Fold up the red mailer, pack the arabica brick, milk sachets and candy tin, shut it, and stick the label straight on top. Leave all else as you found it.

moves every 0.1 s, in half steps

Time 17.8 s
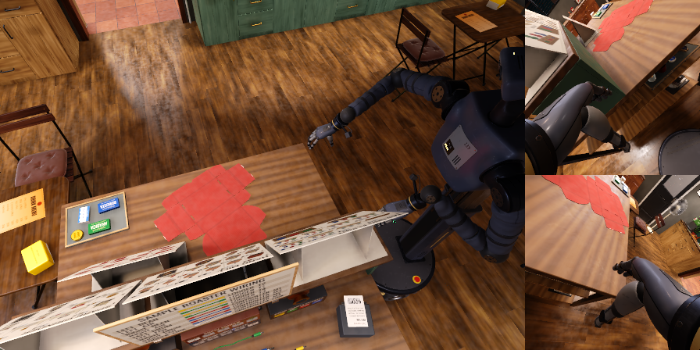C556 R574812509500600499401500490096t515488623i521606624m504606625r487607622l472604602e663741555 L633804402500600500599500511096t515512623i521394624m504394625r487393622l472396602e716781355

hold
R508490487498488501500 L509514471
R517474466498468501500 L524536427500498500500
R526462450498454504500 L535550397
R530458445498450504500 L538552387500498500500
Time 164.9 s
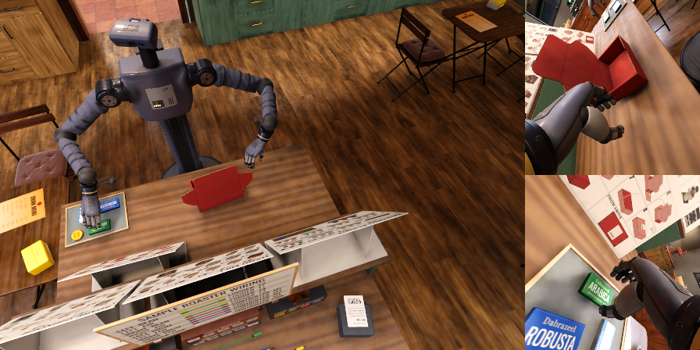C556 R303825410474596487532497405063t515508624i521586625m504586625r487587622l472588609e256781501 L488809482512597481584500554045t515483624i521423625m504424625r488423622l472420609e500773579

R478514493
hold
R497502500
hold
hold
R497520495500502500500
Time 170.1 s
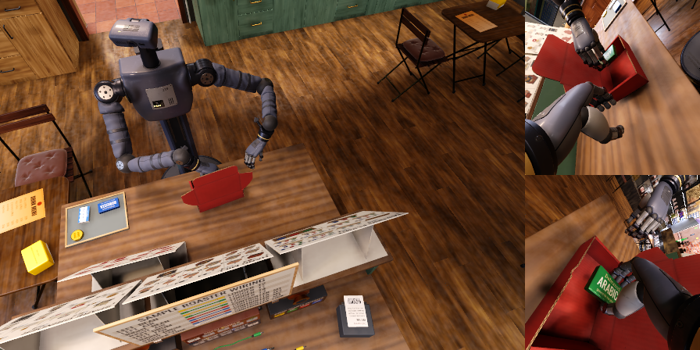C556 R440815457512596474595497533051t515513625i521579626m504580625r487575622l473576609e335794469 L488809482512597481584500554045t515483624i521423625m504424625r488423622l472420609e500773579

R576510510500482497500
R550516504499492498500
R529514499
R516508498500498497500
R507504500t499517497m501495499
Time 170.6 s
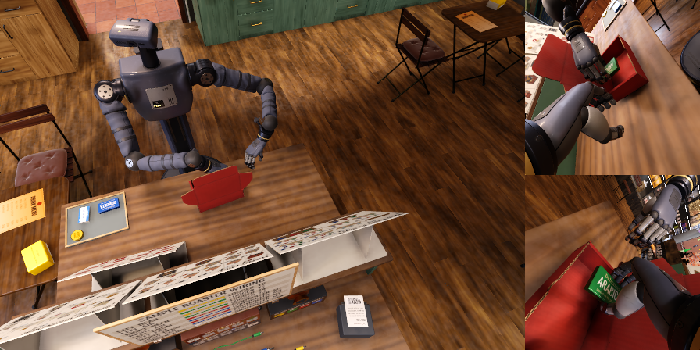C556 R450818458515596474592496539051t514513625i521579626m504580625r487575622l473576609e346791470 L488809482512597481584500554045t515483624i521423625m504424625r488423622l472420609e500773579

hold
hold
hold
hold
Rt500518498r500497499
R499498498
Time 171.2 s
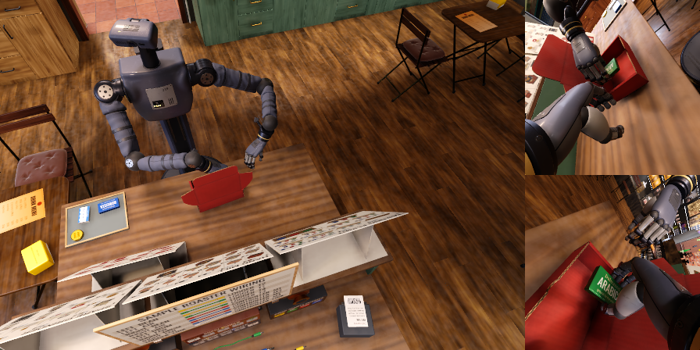C556 R450818458515596475592496539051t514513624i521579626m504580625r487575622l473576609e346791470 L488809482512597481584500554045t515483624i521423625m504424625r488423622l472420609e500773579

hold
hold
hold
R499526498
R499552498
R497562500
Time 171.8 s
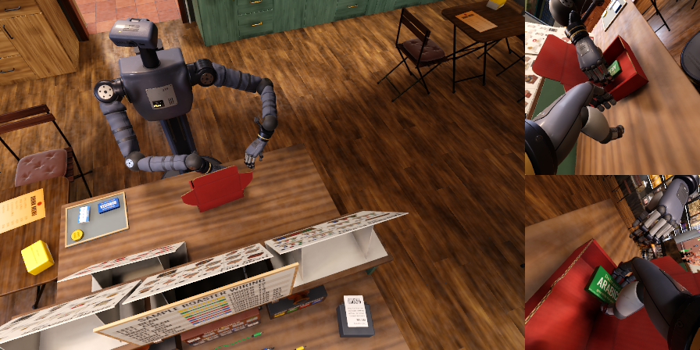C556 R450823458515596475592496539051t514513625i521579626m504580625r487575622l473576609e346793471 L488809482512597481584500554045t515483624i521423625m504424625r488423622l472420609e500773579

R498554501
R500550500
R500548500t501518498i500490499r501498500
R500540500
R498530501
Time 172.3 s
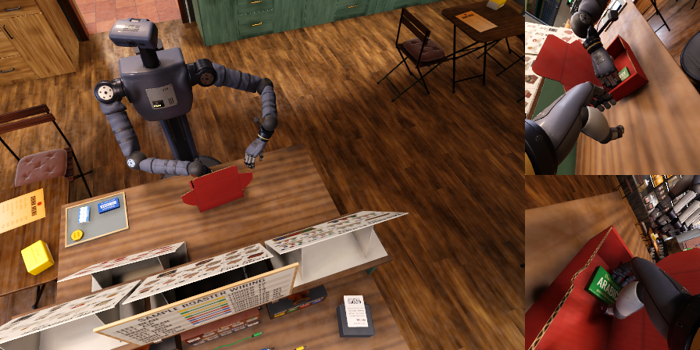C556 R450837458515596475592496539051t514513625i521579626m505580625r488575622l473576609e345796475 L488809482512597481584500554045t515483624i521423625m504424625r488423622l472420609e500773579

R498516501
R500506500
hold
Rt502517498i500491499m500495499
Rt501513498i500493499m500496499r500499500
Rt500504500i500498500m500499500
Rt500499500i500501500m500501500r500501500l500501500
Rt500498500i500502500m500502500r500503500l500503500
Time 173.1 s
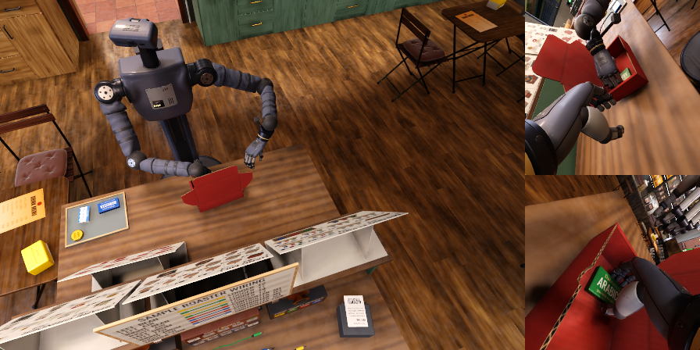C556 R450838458515595474592496539054t514512625i521580626m504581625r488575622l473576609e345797475 L488809482512597481584500554045t515483624i521423625m504424625r488423622l472420609e500773579

Rt500497500i500503500m500504500r500504500l500504500
Rt500496500i500504500m500505500r500506500l500505500
Rt501494500i500505500r500511500l500510500
Rt502494500r500509500
Rt502494500r500505500
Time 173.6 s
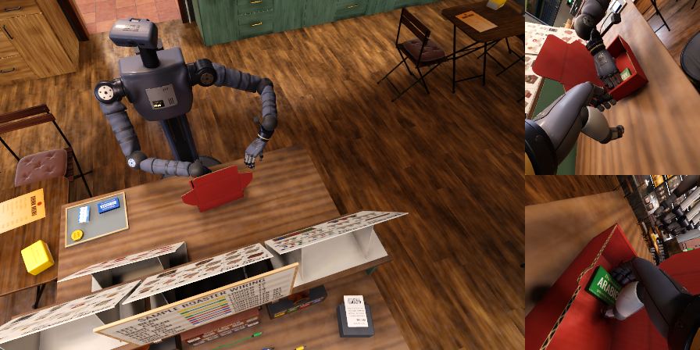C556 R451839458515595474592496539063t513508625i521586626m504586625r488587622l473588609e345797475 L488809482512597481584501554045t515483624i521423625m504424625r488423622l472420609e500773579

Rt503495500
hold
Rt503497500
hold
Rt503498500
Rt504498500
R497500500t504496500i500502500m500502500r500502500l500502500
R497482500
R497458500
R500426500t499501500
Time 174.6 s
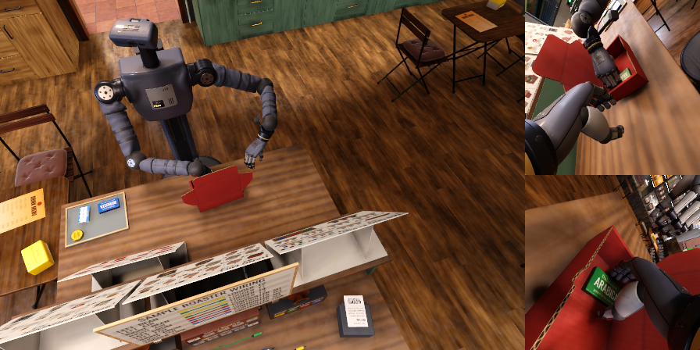C556 R450836458515596474592496539070t517503625i521588626m504587625r488588622l473589609e345796474 L488809482512597481584500554045t515483624i521423625m504424625r488423622l472420609e500773579

R496412501t498502500
R481414504
R459432507501502502500t498502500
R428456512t499501500
R401476516500502500500
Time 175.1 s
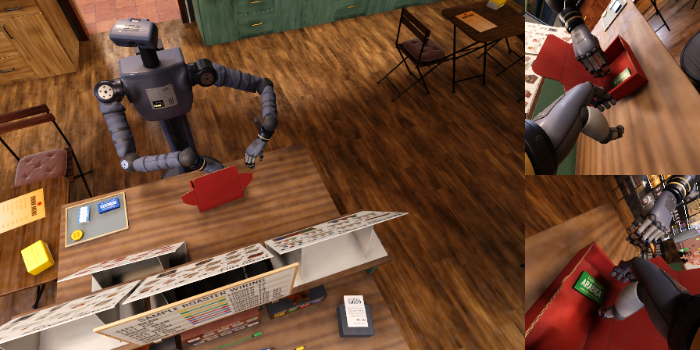C556 R442815459515596474592496538068t515505624i521588626m504588625r488589622l473589609e338793469 L488809482511598481584501554045t515483624i521423625m504424625r488423622l472420609e500773579

R383488519500502500500
R376492522
R373496521501502502500
R375496520e383506522
R376496519501502502500
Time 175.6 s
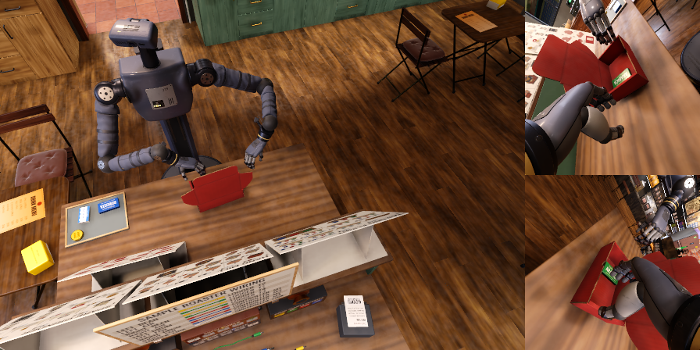C556 R409813464515595474593496536068t515505624i521588626m504588625r488589622l473589609e308797471 L488809482511597481584501554045t515483624i521423625m504424625r488423622l472420609e500773579

R376496515501502502500
R374498506501504502500
R376500495
R376504480501504502500
R376506467
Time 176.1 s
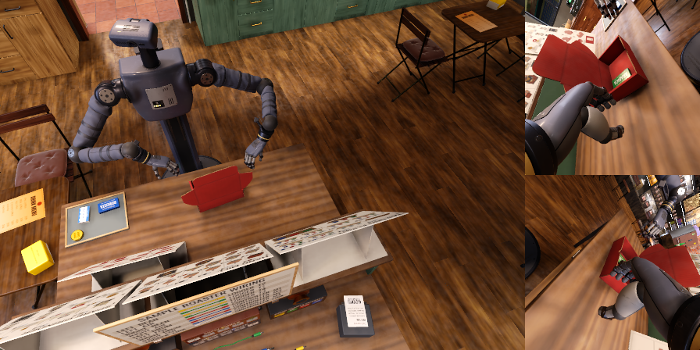C556 R376812465513595474594496534068t515505624i521588626m504588625r488589622l473589609e273786481 L488809482511597481584501554045t515483624i521423625m504424625r488423622l472420609e500773579

R377506455500504500500
R377508447500504500500
R377510445501506502500
R378510442
R380508441500504500500
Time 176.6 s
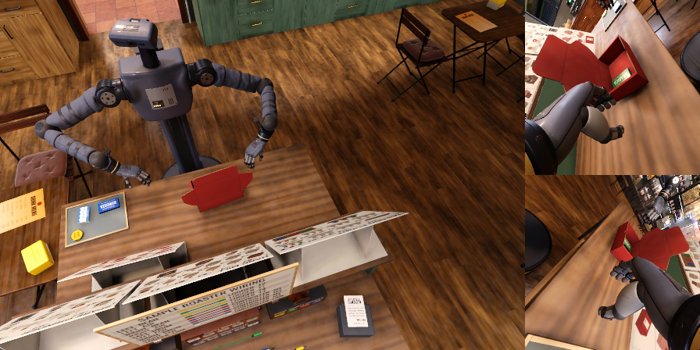C556 R344814451512596474595496530068t515505624i521588626m504588625r488589622l473589609e248757493 L488809482512597481584501554045t515483624i521423625m504424625r488423622l472420609e500773579

R380508441498506501500
R378508442
R378508442500504500500
R382510444500504500500
R385512449500504500500
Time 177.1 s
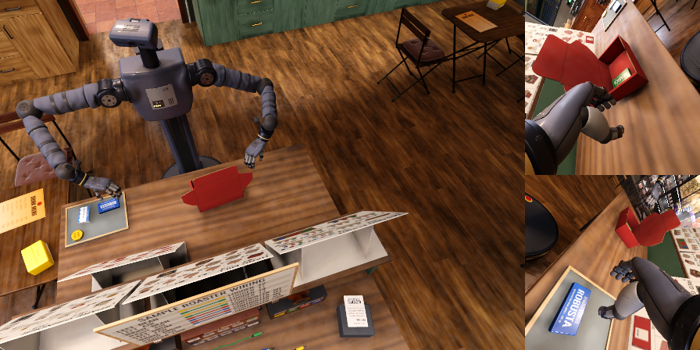C556 R311817436511596473596496526068t515505624i521588626m504588625r488589622l473589609e244733496 L488809482512597481584501554045t515483624i521423625m504424625r488423622l472420609e500773579

R394516457
R402520466498502501500
R414524475
R422526479
R432528487
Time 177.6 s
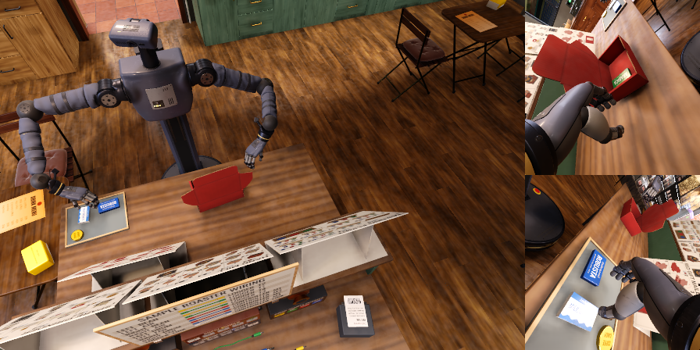C556 R286822427511595472597496525068t515505624i521588626m504588625r488589622l473589609e244736496 L488809482512597481584501554045t515483624i521423625m504424625r488423622l472420609e500773579

R441524490
R461518493
R477510495
R489504498
hold
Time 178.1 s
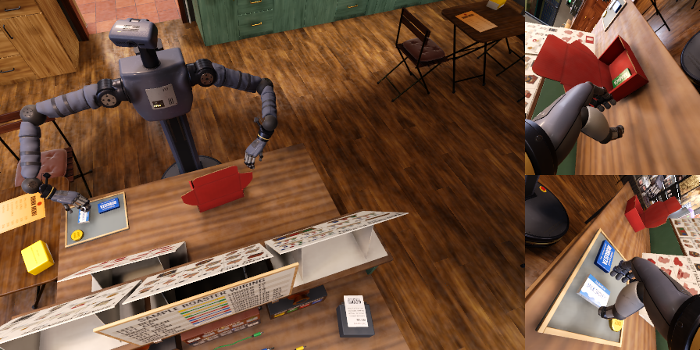C556 R277826425511595472597496525068t515505624i521588626m504588625r488589622l473589609e244741496 L488809482512597481584500554045t515483624i521423625m504424625r488423622l472420609e500773579

hold
R496510501t500503500i500498500m500498500r500498500l499500500
R493520500t500505500m500499500
R492526499500502500500t500502500m500498500
R492526499t500505500i500498500m500498500
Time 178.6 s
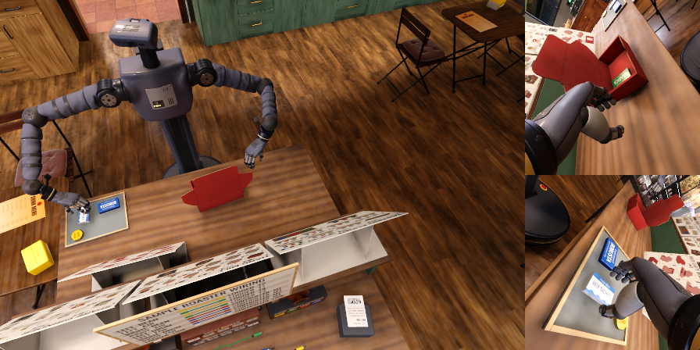C556 R275830425510595472597496524063t515509625i521586626m504586625r488587622l473587610e245744496 L488809482512597481584500554045t515483624i521423625m504424625r488423622l472420609e500773579

R494526499t500499500i500499500m500499500l499503499
R500526500
R500526500
R500526500
R500516500
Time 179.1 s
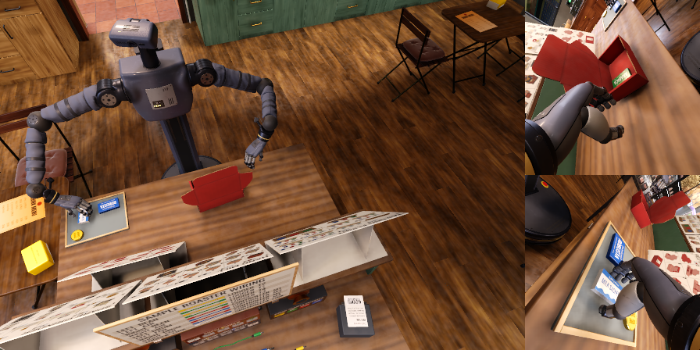C556 R275837425511595472597496524063t515508625i521585626m504585625r488587622l472587610e246750495 L488809482512597481584500554045t515483624i521423625m504424625r488423622l472420609e500773579

hold
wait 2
Rt500508500i500492500m500492500r500492500l500495499
Rt500512500i500488500m500488500r500488500l500492499
Rt500501500i499500500m499500500r500494500l500494499
Rt500506499i500498499m500499499r500494500l500494499
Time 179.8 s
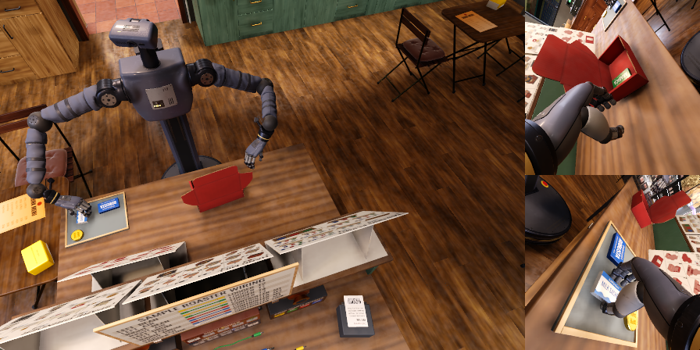C556 R275837425510595472597497524048t515515625i521578626m504578626r488577622l473580609e246751495 L488809482512597481584500554045t515483624i521423625m504424625r488423622l472420609e500773579

Rt501512498i500496499m500498499
Rt501519497i500490499m500493499l500497500
Rl500499500
Ri499489499m500493499r500497500l500498500
R500494500t501515498l500497500
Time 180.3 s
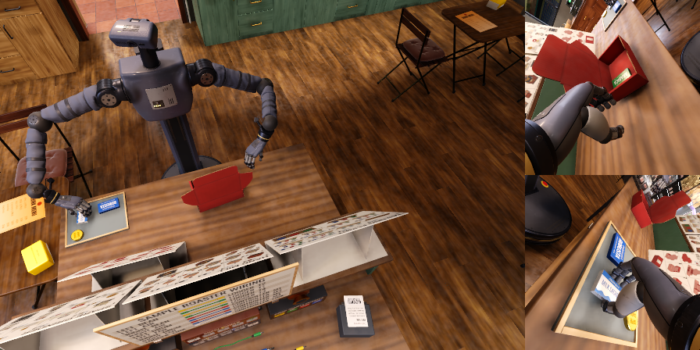C556 R275837425510595472597497524045t515518624i521578625m504578625r488573622l473575609e246751495 L488809482512597481584500554045t515483624i521423625m504424625r488423622l472420609e500773579

R500484500
R511468502t501516497
R533454506
R558448513
R574454521
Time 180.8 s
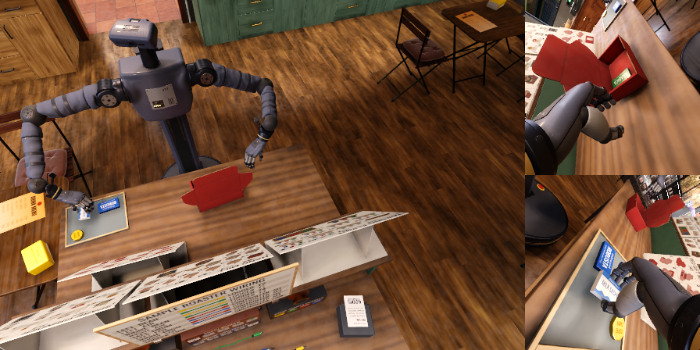C556 R283827427510595472597497524045t515518624i521578625m504578625r488572622l473574609e244741496 L488809482512597481584500554045t515483624i521423625m504424625r488423622l472420609e500773579

R585464530502498499500
R598476541
R607484547500496500500
R611486549500496500500
R613484550500496497500
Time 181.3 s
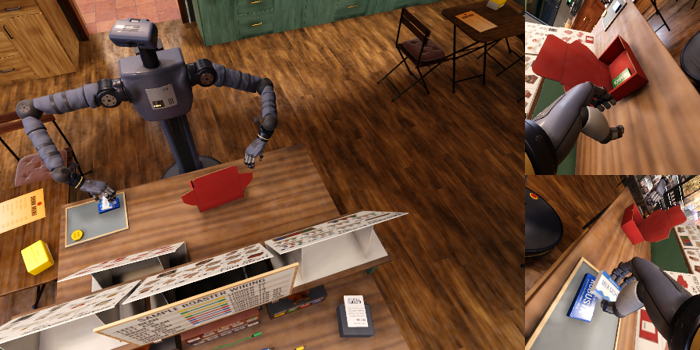C556 R310822438510596473596497527045t515518624i521578625m504578625r488572622l473574609e244734496 L488809482512597481584500554045t515483624i521423625m504424625r488423622l472420609e500773579

R613484550500496497500
R612486551
R613486550500496500500
R613486550
R612486548499496498500t499516497
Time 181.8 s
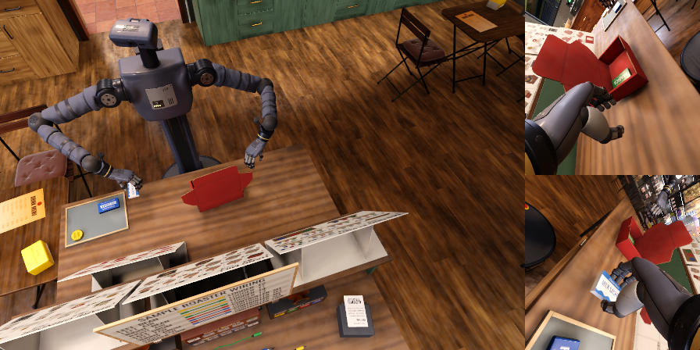C556 R337818450511596473595497530045t515518624i521578625m504578625r488572622l473574609e246752495 L488809482512597481584500554045t515483624i521423625m504424625r488423622l472420609e500773579

R611486549
R612486551502496499500
R611486546
R610486542500496500500
R608488531
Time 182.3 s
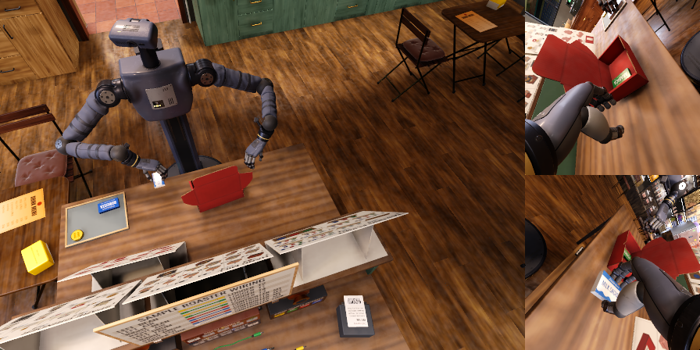C556 R367815462512596474595497532045t514518624i521578625m504578625r488572622l473574609e264780486 L488809482512597481584500554045t515483624i521423625m504424625r488423622l472420609e500773579

R606490518500496500500
R603496503
R600498488499496498500
R596500473499496498500
R594502460
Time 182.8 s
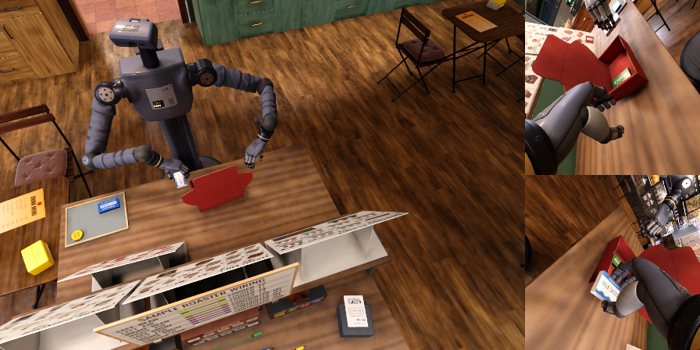C556 R397814461513596474593497536045t514518624i521578625m504578625r488572622l473574609e293794474 L488809482512597481584500554045t515483624i521423625m504424625r488423622l472420609e500773579

R592502454500496500500t502516497
R593502451
R591504452499496498500
R590506454
R577508463500498497500
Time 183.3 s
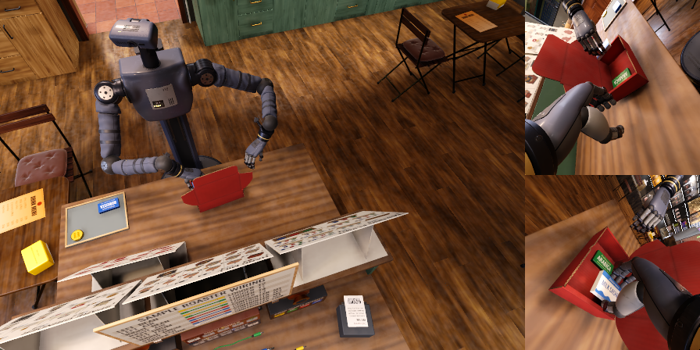C556 R422815449514596474592497538045t515518624i521578625m504578625r488572622l473574609e318793466 L488809482512597481584500554045t515483624i521423625m504424625r488423622l472420609e500773579

R557512477
R535516490
R519512496
R510506497
hold
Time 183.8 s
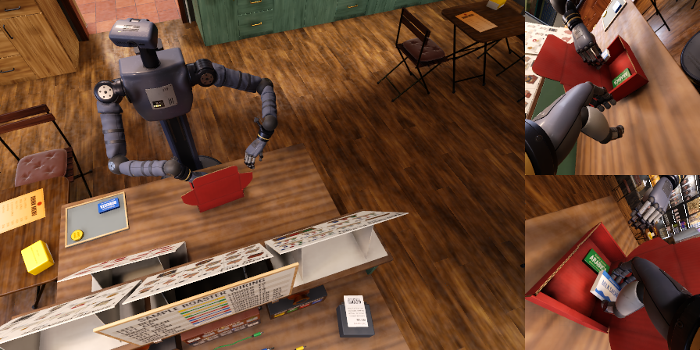C556 R429818446515596475592496539045t515518624i521578625m504578625r488572622l473574609e327792466 L488809482512597481584500554045t515483624i521423625m504424625r488423622l472420609e500773579

hold
hold
R497526500
R499552498
R500560500
R500554500
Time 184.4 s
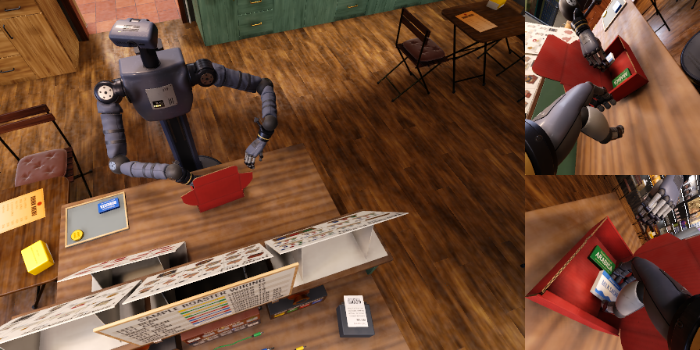C556 R429827446515596475592496539045t515518624i521578625m504578625r488572622l473574609e327795468 L488809482512597481584500554045t515483624i521423625m504424625r488423622l472420609e500773579

R498550501
R498548501
R500540500
R500532500
R498518501
